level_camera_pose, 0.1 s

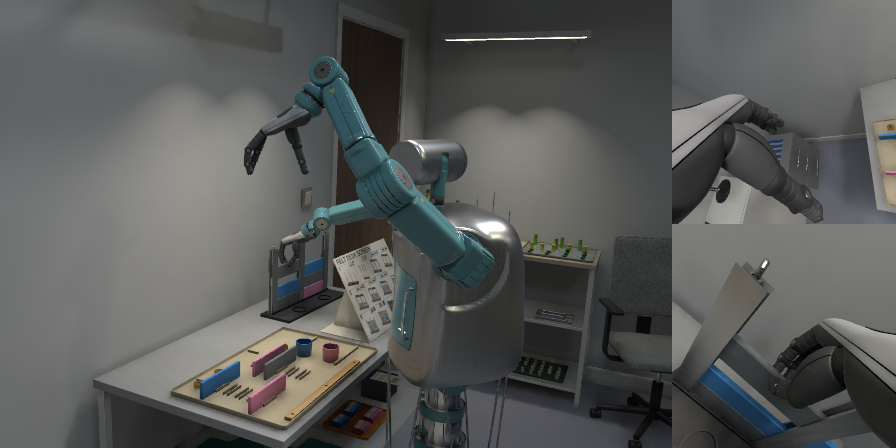R -160 566 2175, -12 99 4, -89 -13 43, 4, tips 17 39 122, 22 59 124, 4 58 122. L -122 126 1289, 0 100 0, 99 0 15, 96, tips 15 12 123, 21 -106 124, 4 -106 125. Base. Camera 750, 1 18 98, 100 -4 0
R460642794488599504411487543004t500500500i500500500m500500500 L470531572500600500599500515096t500500500i500500500m500500500 B500500500

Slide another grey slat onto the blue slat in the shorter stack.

R460647794488599504411487543000t501515494i499492497m500494497
